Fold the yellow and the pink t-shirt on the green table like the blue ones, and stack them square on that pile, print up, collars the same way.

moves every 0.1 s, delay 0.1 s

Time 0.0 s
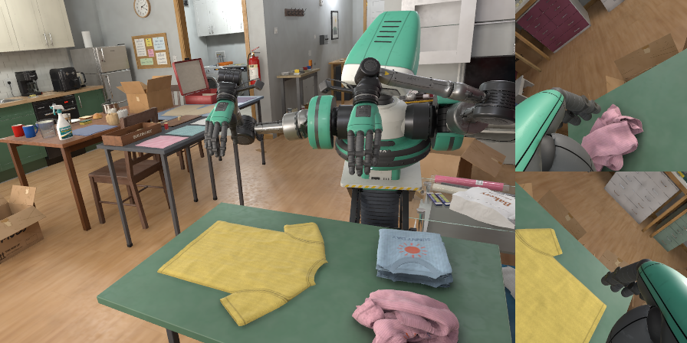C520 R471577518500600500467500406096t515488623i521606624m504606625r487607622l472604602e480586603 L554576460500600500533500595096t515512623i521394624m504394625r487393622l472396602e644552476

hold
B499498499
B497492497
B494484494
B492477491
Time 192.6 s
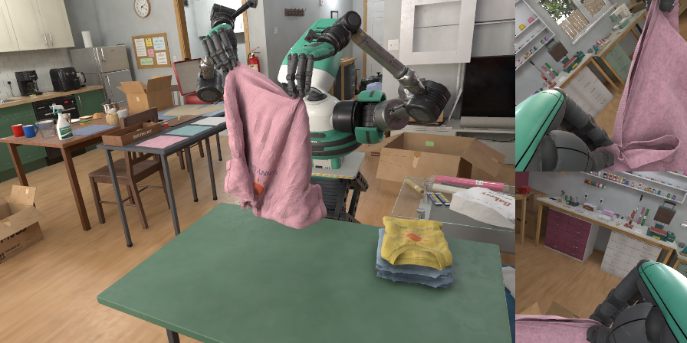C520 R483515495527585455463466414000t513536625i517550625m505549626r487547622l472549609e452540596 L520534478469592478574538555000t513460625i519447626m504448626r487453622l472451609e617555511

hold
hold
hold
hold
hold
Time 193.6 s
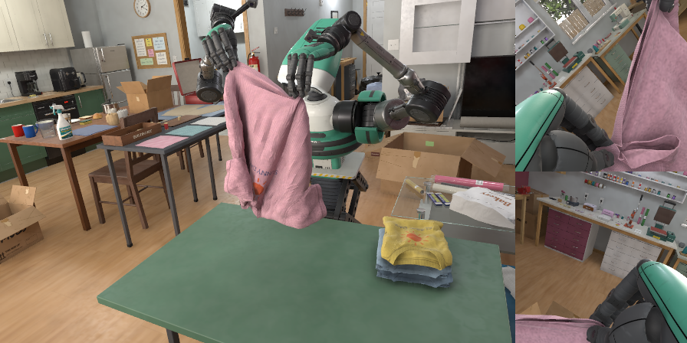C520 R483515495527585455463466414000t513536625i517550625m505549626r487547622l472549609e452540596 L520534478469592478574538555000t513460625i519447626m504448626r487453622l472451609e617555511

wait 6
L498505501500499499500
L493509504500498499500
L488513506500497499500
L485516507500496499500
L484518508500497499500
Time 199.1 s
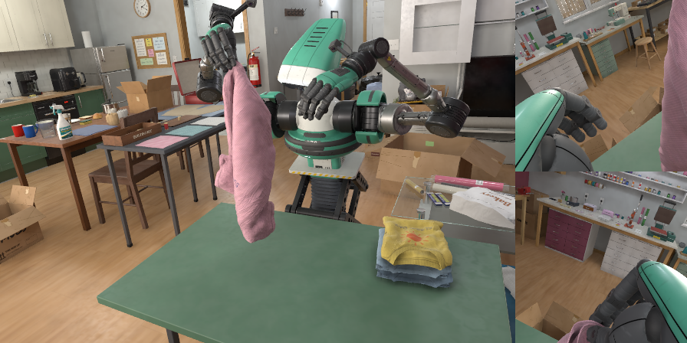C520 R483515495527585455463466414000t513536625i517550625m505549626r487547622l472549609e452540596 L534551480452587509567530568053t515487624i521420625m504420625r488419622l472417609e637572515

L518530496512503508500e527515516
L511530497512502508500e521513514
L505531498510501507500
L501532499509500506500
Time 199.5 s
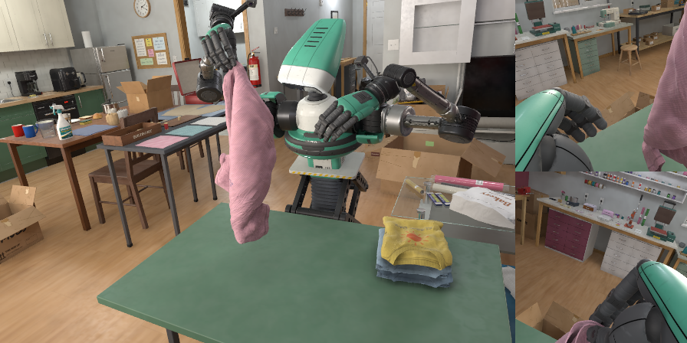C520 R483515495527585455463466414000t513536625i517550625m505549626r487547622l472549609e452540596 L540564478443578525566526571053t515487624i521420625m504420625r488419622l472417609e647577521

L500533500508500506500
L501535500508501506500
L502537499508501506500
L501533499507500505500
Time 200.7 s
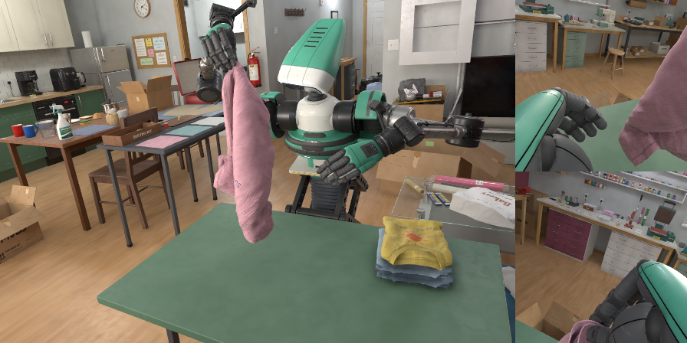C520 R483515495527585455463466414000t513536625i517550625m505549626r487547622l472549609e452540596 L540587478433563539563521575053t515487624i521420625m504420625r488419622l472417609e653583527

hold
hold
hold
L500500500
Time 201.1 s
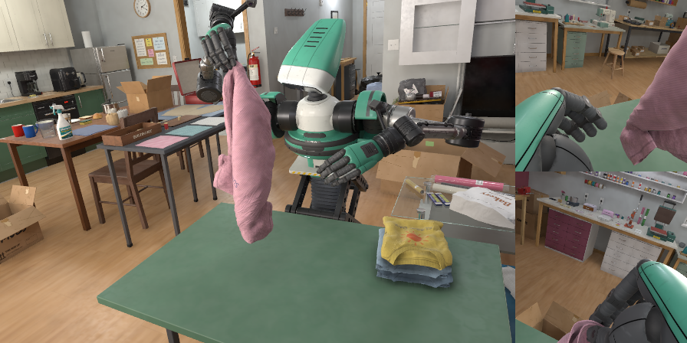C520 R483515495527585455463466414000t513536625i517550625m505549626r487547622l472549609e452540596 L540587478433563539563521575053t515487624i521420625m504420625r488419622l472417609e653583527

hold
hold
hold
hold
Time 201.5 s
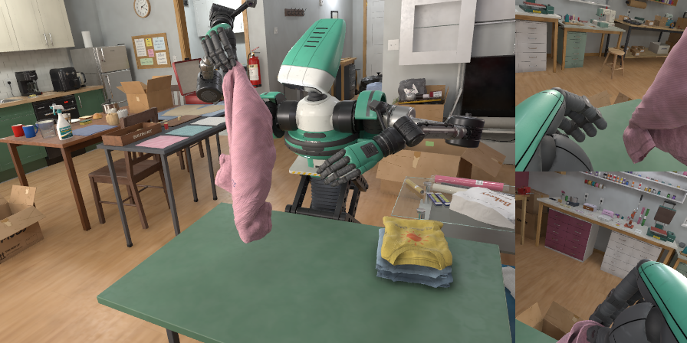C520 R483515495527585455463466414000t513536625i517550625m505549626r487547622l472549609e452540596 L540587478433563539563521575053t515487624i521420625m504420625r488419622l472417609e653583527

hold
hold
hold
hold
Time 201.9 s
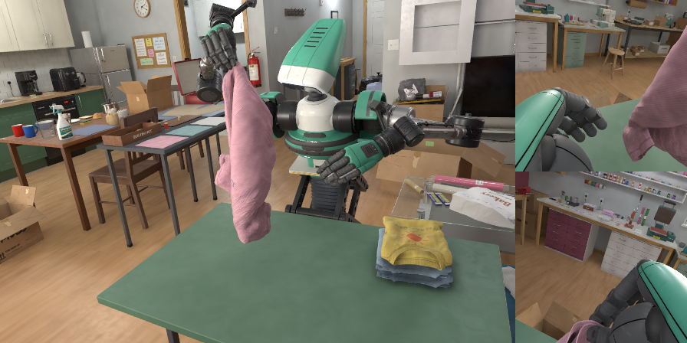C520 R483515495527585455463466414000t513536625i517550625m505549626r487547622l472549609e452540596 L540587478433563539563521575053t515487624i521420625m504420625r488419622l472417609e653583527

hold
hold
hold
hold
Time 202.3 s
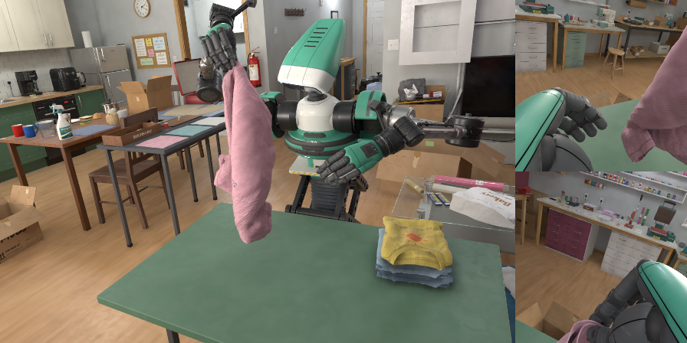C520 R483515495527585455463466414000t513536625i517550625m505549626r487547622l472549609e452540596 L540587478433563539563521575053t515487624i521420625m504420625r488419622l472417609e653583527

hold
hold
hold
hold
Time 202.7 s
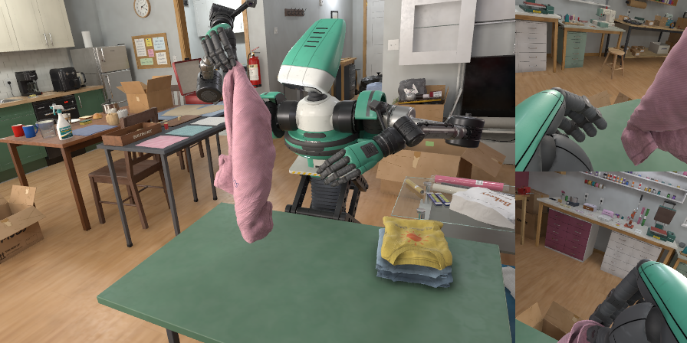C520 R483515495527585455463466414000t513536625i517550625m505549626r487547622l472549609e452540596 L540587478433563539563521575053t515487624i521420625m504420625r488419622l472417609e653583527

hold
R499499500500503500500 L501499501500501501500
R498499499500506501500 L501498502500503501500
R497500498501508501500 L500498502500505501500
R497500497501510501500 L500498503500506501500
R496499497501511501500 L500498503500506501500
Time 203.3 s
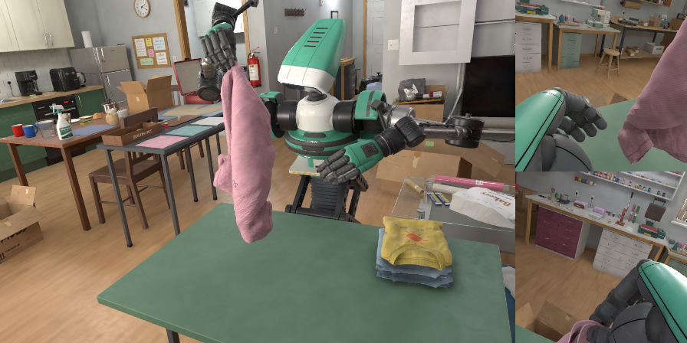C520 R481515494522586453455466417000t513536625i517550625m505549626r487547622l472549609e454538596 L540587479434562543567522571053t515487624i521420625m504420625r488419622l472417609e652584526

R496499498501512501500e507491502 L500497503500505501500
R497499498500512501500 L499497504500506501500
R498499498500511502500 L499497504500506501500
R498500498501511502500 L499498504500506502500
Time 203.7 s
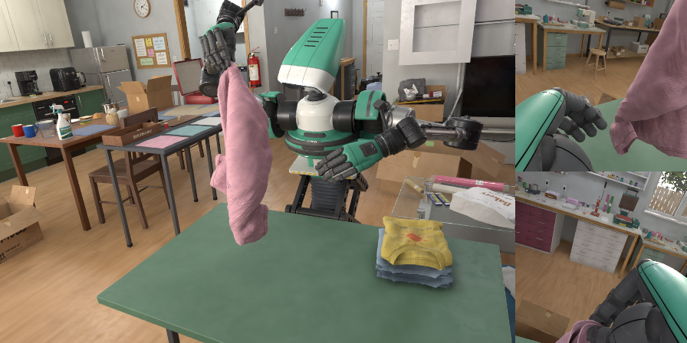C520 R479514493513586451442466426000t513536625i517550625m505549626r487547622l472549609e457534595 L540585481437561548572523565053t515487624i521420625m504420625r488419622l472417609e651585524

R498500498501511501500 L499498504500506502500
R499500497501511501500 L499498504500505501500
R499499498501512501500 L498497504500505501500
R500499498501512501500 L498497504501505501500
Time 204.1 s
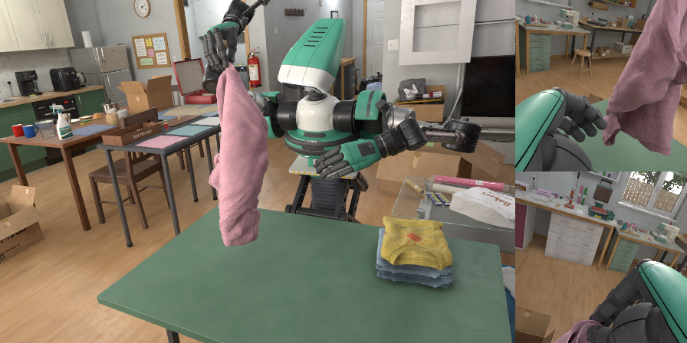C520 R478515492503587451432466435000t513536625i517550625m505549626r487547622l472549609e462531593 L540585482440560553577524559053t515487624i521420625m504420625r488419622l472417609e649586523

R500499498501511501500 L498498504501505501500
R500500498501511501500 L497498505501505501500
R499499498502511501500 L496498505501505502500
R500499498502511501500 L496498505500504502500
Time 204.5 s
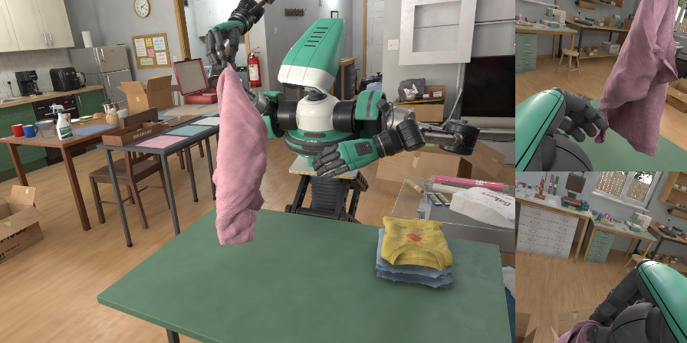C520 R478515491494588453422466447000t513536625i517550625m505549626r487547622l472549609e468529590 L539584485443558558581525554053t515487624i521420625m504420625r488419622l472417609e646587521

R500499498501511501500 L496498506500504501500
R501500498501511501500 L496497506501505501500
R500499498501511501500 L495497506501505502500
R500499498502512501500 L494498506500504502500
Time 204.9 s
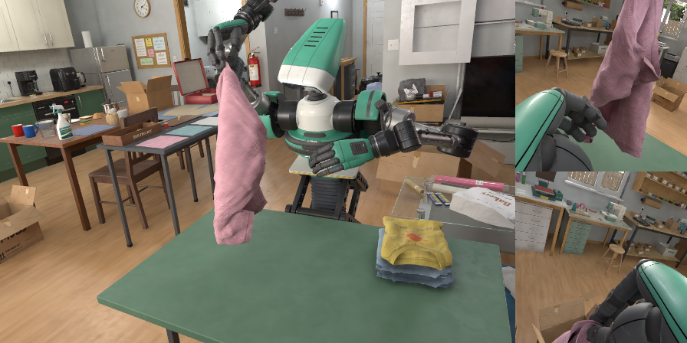C520 R477515490486589456415466460000t513536625i517550625m505549626r487547622l472549609e476527586 L537583487446557563584526548053t515487624i521420625m504420625r488419622l472417609e644588519

R500499499502511501500 L494498506500504501500e495499496
R501499499501508501500e518497495 L496498505501504501500
R500500499500505501500 L497498503
R500499500500503501500 L498499502
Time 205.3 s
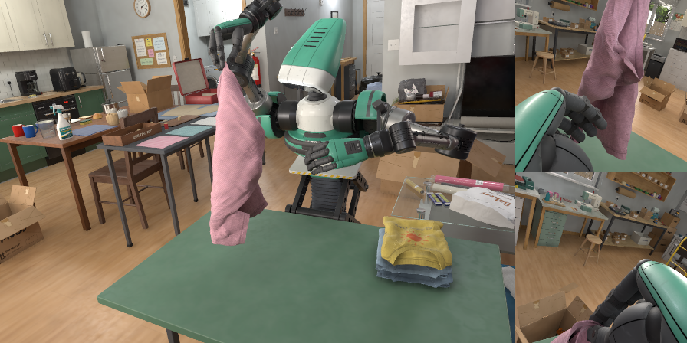C520 R477515490479589460410466471000t513536625i517550625m505549626r487547622l472549609e484526583 L535582489449555566586527544053t515487624i521420625m504420625r488419622l472417609e642588518

hold
hold
hold
hold
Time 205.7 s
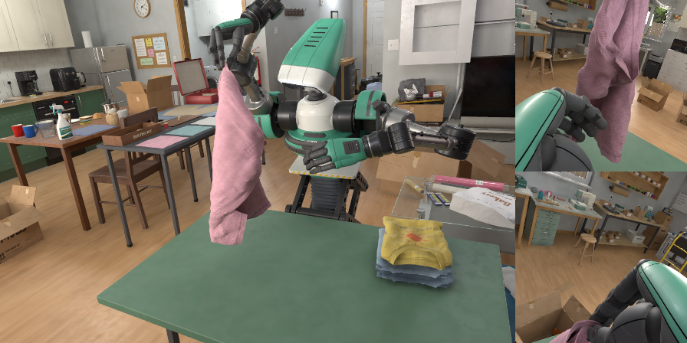C520 R477515490478589461410466473000t513536625i517550625m505549626r487547622l472549609e484526583 L535582489449555566586527544053t515487624i521420625m504420625r488419622l472417609e642588518

hold
hold
hold
hold
hold
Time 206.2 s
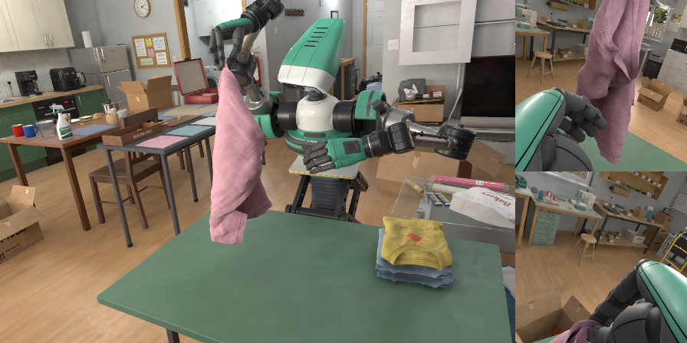C520 R477515490478589461410466473000t513536625i517550625m505549626r487547622l472549609e484526583 L535582489449555566586527544053t515487624i521420625m504420625r488419622l472417609e642588518

hold
hold
hold
hold
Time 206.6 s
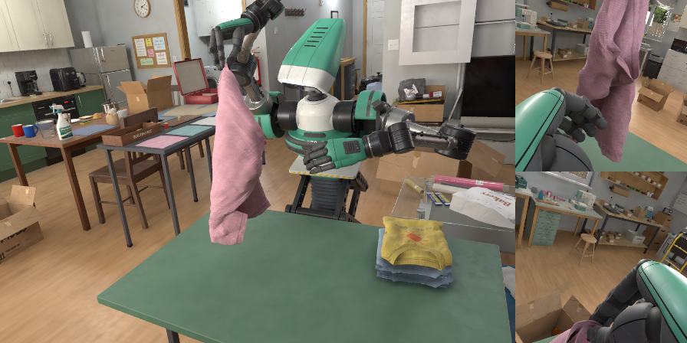C520 R477515490478589461410466473000t513536625i517550625m505549626r487547622l472549609e484526583 L535582489449555566586527544053t515487624i521420625m504420625r488419622l472417609e642588518

hold
hold
hold
hold
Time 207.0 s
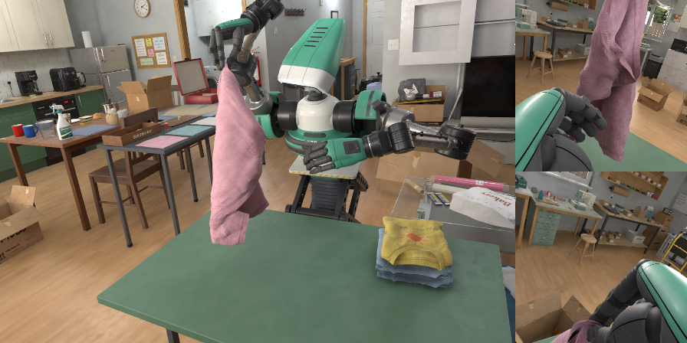C520 R477515490478589461410466473000t513536625i517550625m505549626r487547622l472549609e484526583 L535582489449555566586527544053t515487624i521420625m504420625r488419622l472417609e642588518

hold
hold
L499497503496501499500t500495500i500504500m500504500r500504500l500504500
L498494507492503498500t500494500i500503500m500501500
L496492510488504497500t500498500i500502500m500502500r500502500
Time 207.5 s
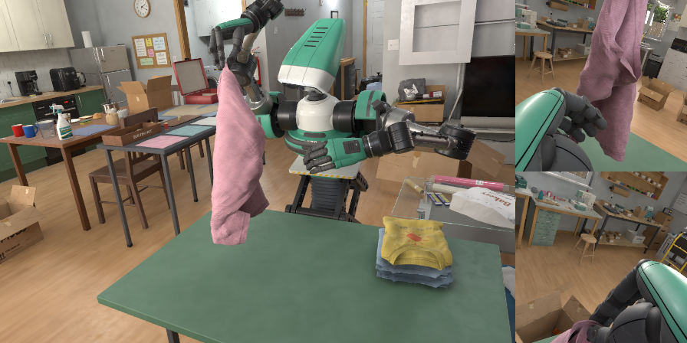C520 R477515490478589461410466473000t513536625i517550625m505549626r487547622l472549609e484526583 L534582490450558564586528542049t515485624i521421625m504421625r488421622l472419609e642588518

L495491511486504496500t500497500i500502500m500501500r500501500
L494490512485504495500t500490499i500505500m500504500r500501500
L494490512484504495500t500498500i500501500m500501500
L494491512484504496500t500502500m500501500
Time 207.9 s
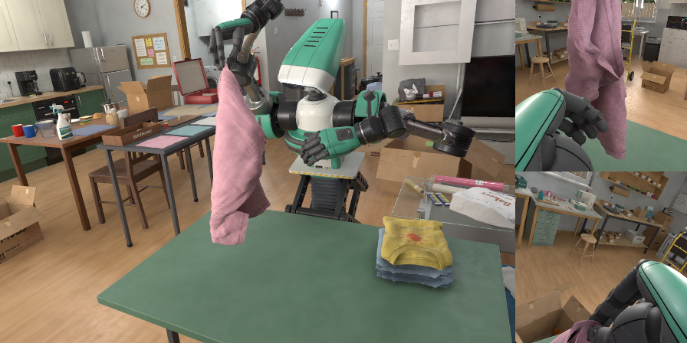C520 R477515490478589461410466473000t513536625i517550625m505549626r487547622l472549609e484526583 L533579494458573554590530530039t515478624i521425625m504424625r488423622l472421609e640584516

L493491512485504496500
L493492512485504496500
L492492511485504496500
L492492511485504495500
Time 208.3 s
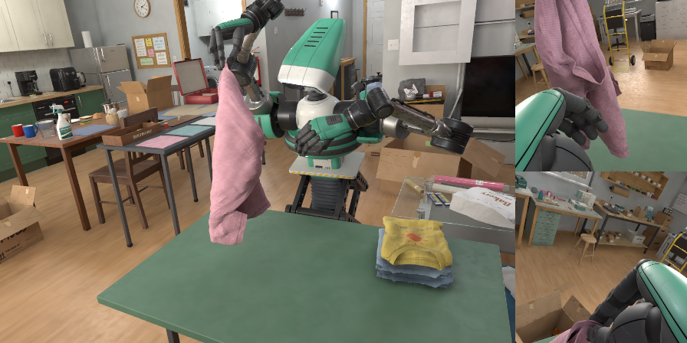C520 R477515490478589461410466473000t513536625i517550625m505549626r487547622l472549609e484526583 L530576499465586537594530518043t515482624i521424625m504424625r488423622l472421609e636581514

L491492510485504495500
L491493510484504496500
L491493510484505496500
L491493509485505497500e490487496
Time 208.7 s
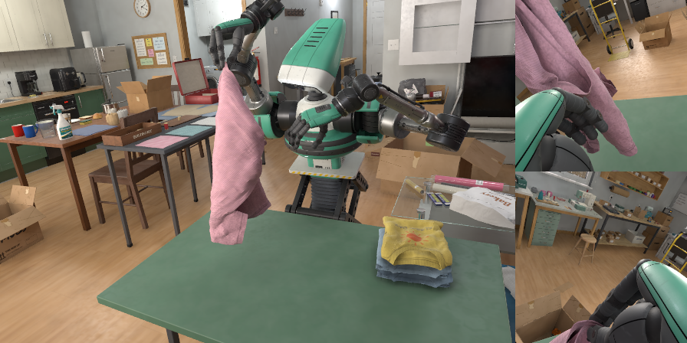C520 R477515490478589461410466473000t513536625i517550625m505549626r487547622l472549609e484526583 L527573502473594518596527506044t515482624i521424625m504424625r488423622l472421609e631577511

L491493508485505499500
L490494508485506501500
L490495508485506502500
L490495508485506503500
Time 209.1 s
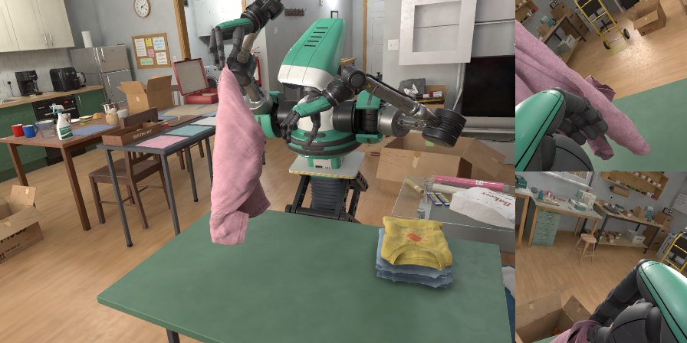C520 R477515490478589461410465473000t513536625i517550625m505549626r487547622l472549609e484526583 L522571505474597499596525492044t515482624i521424625m504424625r488423622l472421609e628574510

L490495508485507503500
L489495508485507503500
L489495508486506503500
L489496508486506502500
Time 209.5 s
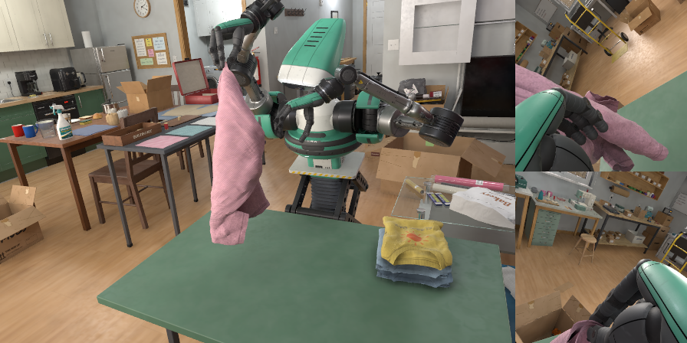C520 R477515490478589461410466473000t513536625i517550625m505549626r487547622l472549609e484526583 L518569507469593480594526477044t515482624i521424625m504424625r488423622l472421609e626573510

L488496508485507502500
L488497507485507503500
L488497507485507503500
L488497507485506503500
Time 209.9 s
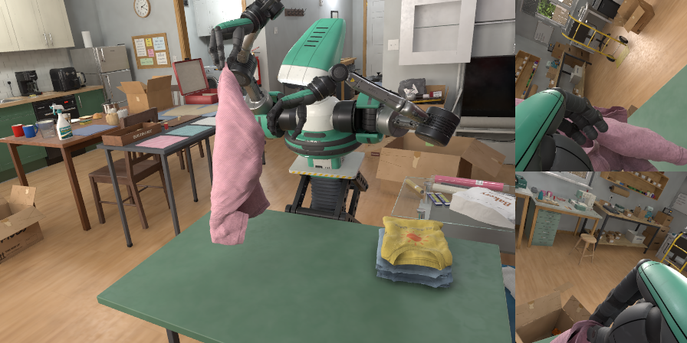C520 R477515490478589461410466473000t513536625i517550625m505549626r487547622l472549609e484526583 L513567510463586464590523462044t515482624i521424625m504424625r488423622l472421609e623573509

L488497507486506503500
L490498506489505502500
L493499503493503501500
hold
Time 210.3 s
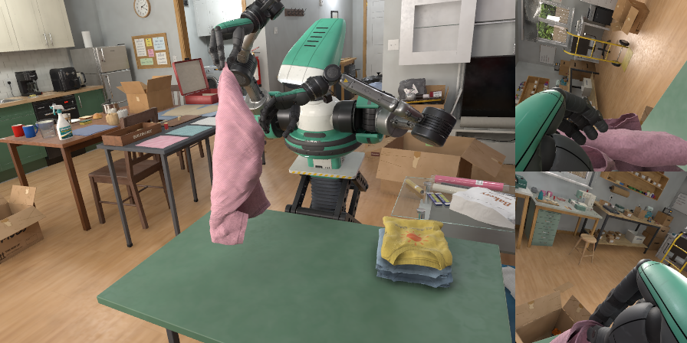C520 R477515490478589461410466473000t513536625i517550625m505549626r487547622l472549609e484526583 L508566512457577452586518452044t515482624i521424625m504424625r488423622l472421609e620572508

L499500501499501500500
hold
hold
hold
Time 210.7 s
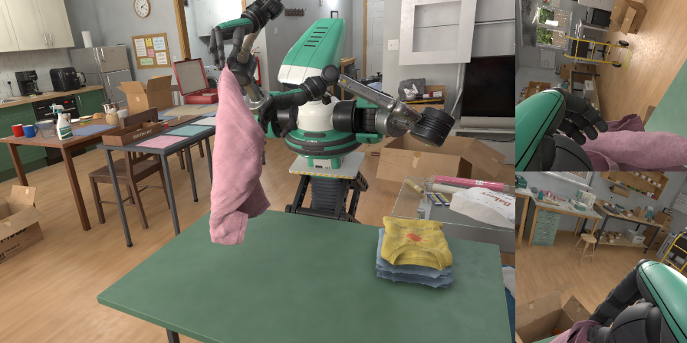C520 R477515490478589461410466473000t513536625i517550625m505549626r487547622l472549609e484526583 L507566512456576451585517450044t515482624i521424625m504424625r488423622l472421609e620572508

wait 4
L497501498e500498500
L494502494
L491503491
L489505489
L489505487
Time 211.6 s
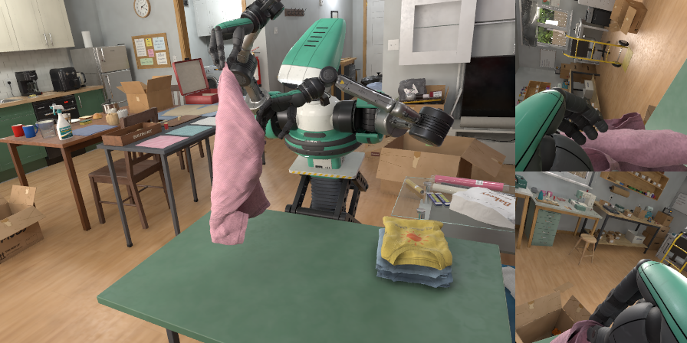C520 R477515490478589461410466473000t513536625i517550625m505549626r487547622l472549609e484526583 L504567509456576452585517450044t515482624i521424625m504424625r488423622l472421609e617573507

L490504487
L491503487
L491503487
L491503486
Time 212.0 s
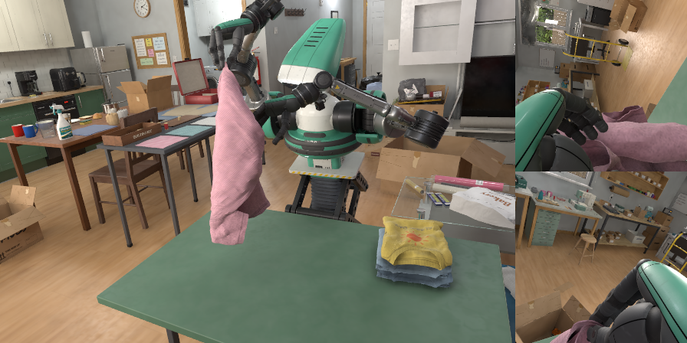C520 R477515490478589461410465473000t513536625i517550625m505549626r487547622l472549609e484526583 L500569504456576452585517450044t515482624i521424625m504424625r488423622l472421609e614574506

L491503486
L493502489
L496501493
L499500497
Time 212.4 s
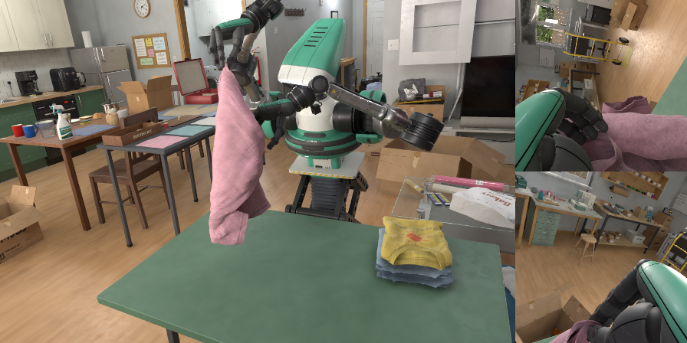C520 R477515490478589461410466473000t513536625i517550625m505549626r487547622l472549609e484526583 L496570498456576452585517450044t515482624i521424625m504424625r488423622l472421609e611575506

hold
hold
L500500500
hold
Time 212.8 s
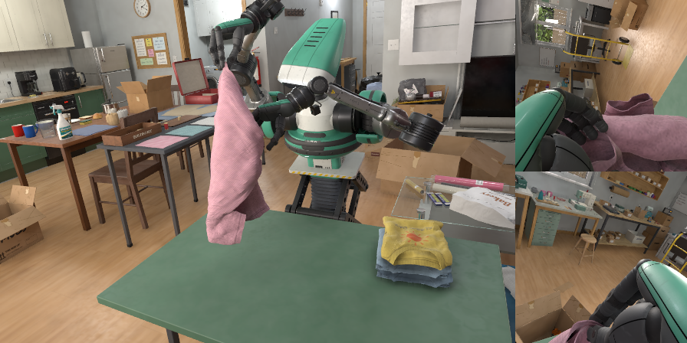C520 R477515490478589461410466473000t513536625i517550625m505549626r487547622l472549609e484526583 L496570498456576451585517450044t515482624i521424625m504424625r488423622l472421609e611575506

hold
hold
hold
hold
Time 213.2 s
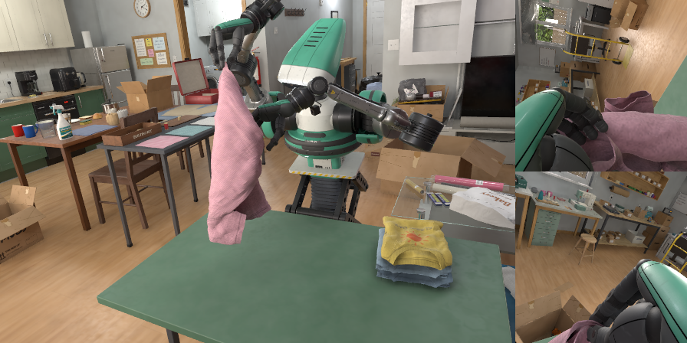C520 R477515490478589461410466473000t513536625i517550625m505549626r487547622l472549609e484526583 L496570497456576451585517450044t515482624i521424625m504424625r488423622l472421609e611575506

hold
hold
hold
hold
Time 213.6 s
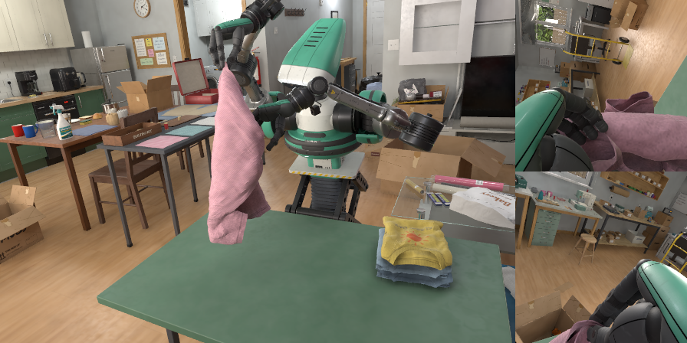C520 R477515490478589461410466473000t513536625i517550625m505549626r487547622l472549609e484526583 L496570498456576451585517450044t515482624i521424625m504424625r488423622l472421609e611575506

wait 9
L502499500t500499500i500501500m500501500r500501500l500503500
L504499499t500496500i500505500m500505500r500505500l500507500
L505500497r500505500
L505500496t500496500i500504500m500505500r500505500
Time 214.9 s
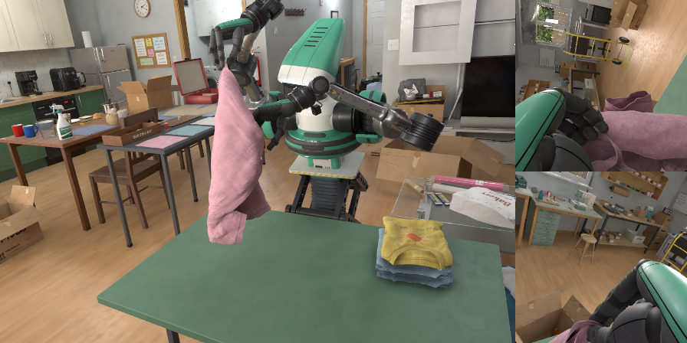C520 R477515490478589461410466473000t513536625i517550625m505549626r487547622l472549609e484526583 L497570497456576451585517450037t515480624i521427625m504428625r488427622l472427609e612575506

L503500497t500500501i500500501m501500500r500503500
L502500497t500496500i500502500m500501500r500505500l500504500
L500501497t500499500r500501500l500500501
L499502498t500496499i500504499m500502500r500503500l500502500
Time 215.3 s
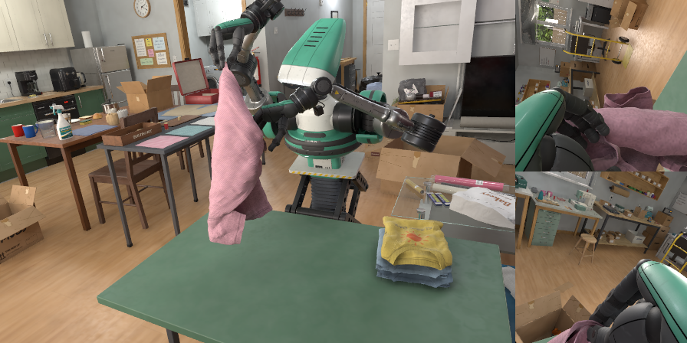C520 R477515490478589461410466473000t513536625i517550625m505549626r487547622l472549609e484526583 L498570495456576451585517450032t515477624i521430625m504429625r488432622l472430609e613576506

L498504498t500499500i500501500m500501500r500498500l500498500
L498504497e501499500
L498504497
L499502498
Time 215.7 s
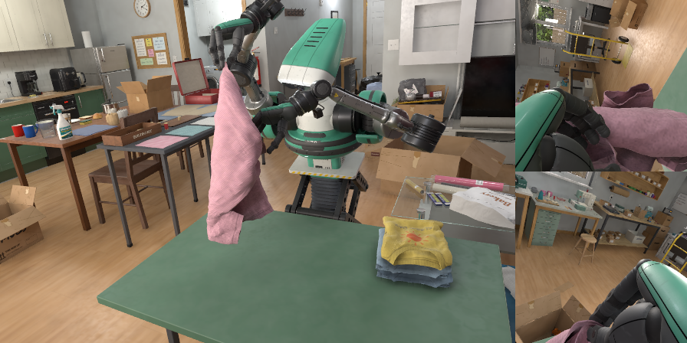C520 R477515490478589461410466473000t513536625i517550625m505549626r487547622l472549609e484526583 L497572494456576451585517450030t515476624i521431625m504430625r488430622l472428609e613576506

hold
hold
hold
hold
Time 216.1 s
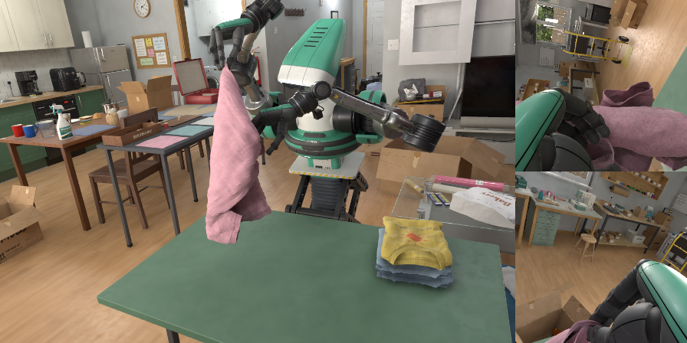C520 R477515490478589461410466473000t513536625i517550625m505549626r487547622l472549609e484526583 L497573494456576451585517450030t515476624i521431625m504430625r488430622l472428609e613576506

hold
hold
hold
hold
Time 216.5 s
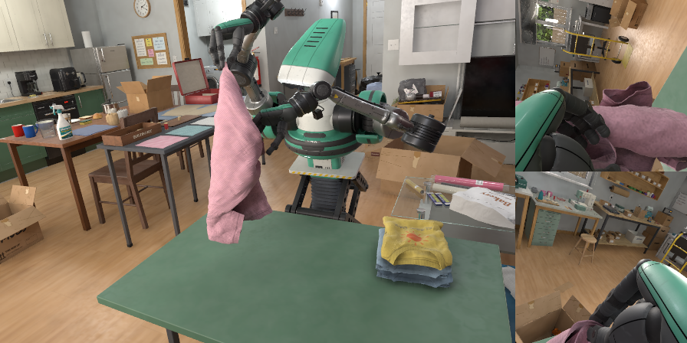C520 R477515490478589461410466473000t513536625i517550625m505549626r487547622l472549609e484526583 L497573494456576451585517450030t515476624i521431625m504430625r488430622l472428609e613576506

hold
hold
hold
hold
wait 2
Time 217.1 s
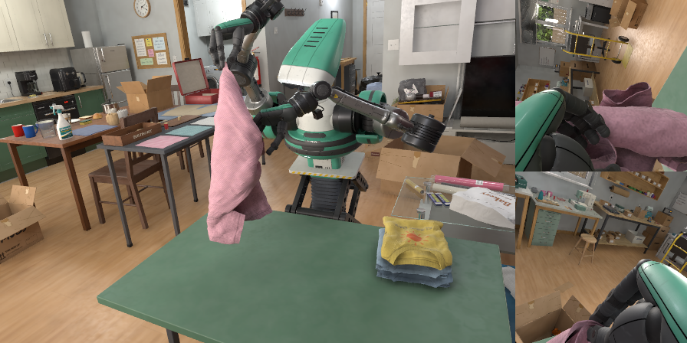C520 R477515490478589461410466473000t513536625i517550625m505549626r487547622l472549609e484526583 L497573494456576451585517450030t515476624i521431625m504430625r488430622l472428609e613576506

hold
hold
hold
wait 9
L501500502499500500500t500501500i500499500m500499500l501499500
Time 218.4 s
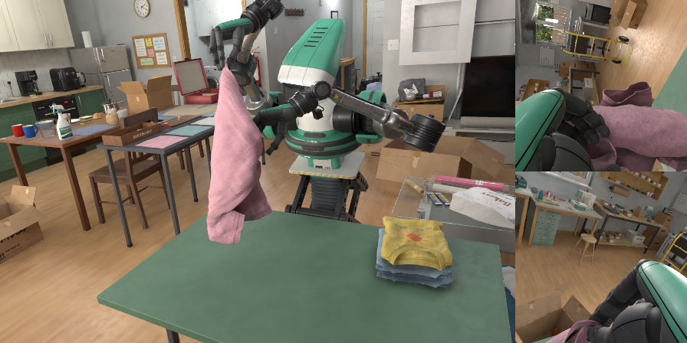C520 R477515490478589461410466473000t513536625i517550625m505549626r487547622l472549609e484526583 L497573494456576451585517450030t515476624i521431625m504430625r488430622l472428609e613576506

L503498507496499502500t500504500i500496500m500497500r500497500l501496500
L506496513493499503500
L509494518490498504500l500498500
L509494520487498505500m500499500
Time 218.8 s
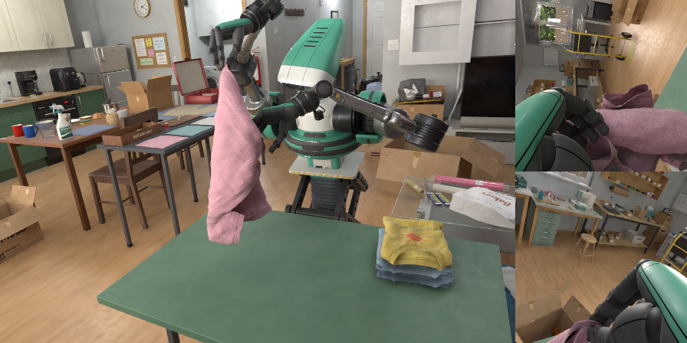C520 R477515490478589461410466473000t513536625i517550625m505549626r487547622l472549609e484526583 L499571498454569444585516450037t515479624i521427625m504428625r488427622l473424609e617576507

L509496519486498506500
L507499517486498506500
L506501514485498506500
L505502512485498506500
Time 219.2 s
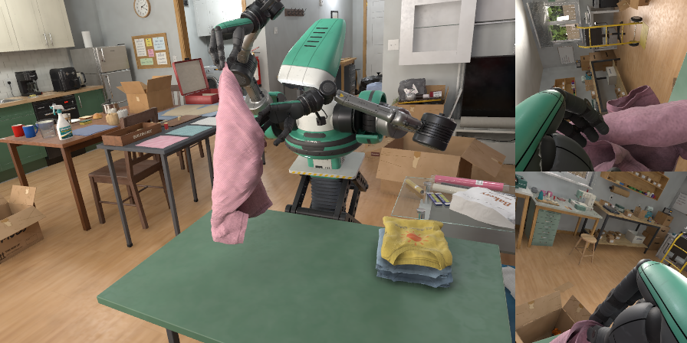C520 R477515490478589461410466473000t513536625i517550625m505549626r487547622l472549609e484526583 L503570505451551429586513450038t515480624i521427625m504427625r488427622l473425609e623577508

L505503511485498506500
L504503511485498506500
L503504509484498506500
L503505507484498506500
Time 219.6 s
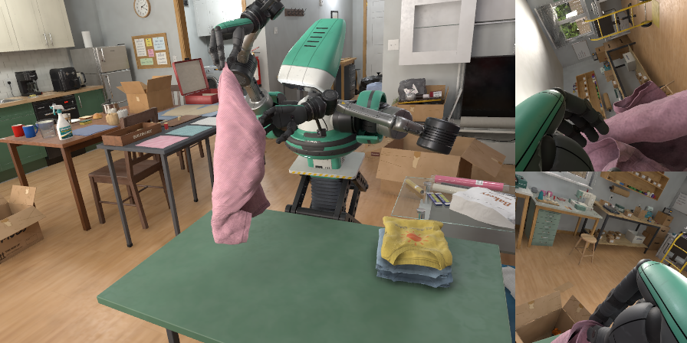C520 R477515490478589461410466473000t513536625i517550625m505549626r487547622l472549609e484526583 L504570509449529419586510450038t515480624i521427625m504427625r488427622l473425609e625581509

L503506506485499506500e506512503
L502506505485499506500e505513503
L501505503488499505500e502513502
L500504502492499504500e501510501
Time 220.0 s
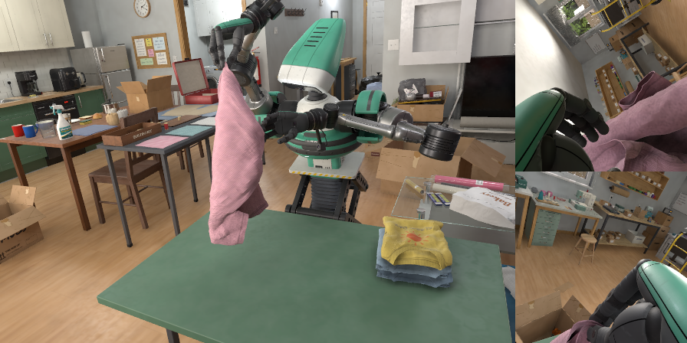C520 R477515490478589461410465473000t513536625i517550625m505549626r487547622l472549609e484526583 L505572511449507414586507449038t515480624i521427625m504427625r488427622l473425609e627586510

L500502500e500505501
hold
hold
hold
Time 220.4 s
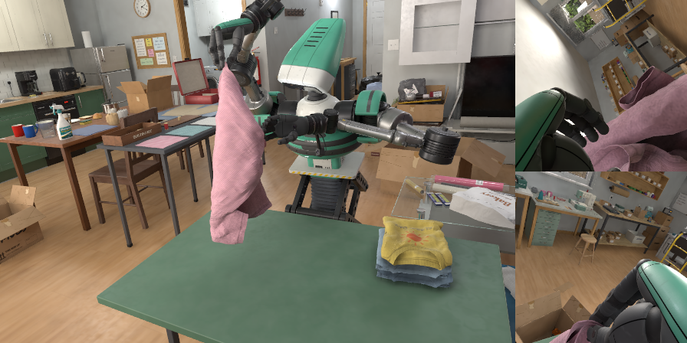C520 R477515490478589461410465473000t513536625i517550625m505549626r487547622l472549609e484526583 L505572511449504414586507450038t515480624i521427625m504427625r488427622l473425609e627588510

hold
hold
hold
hold
hold
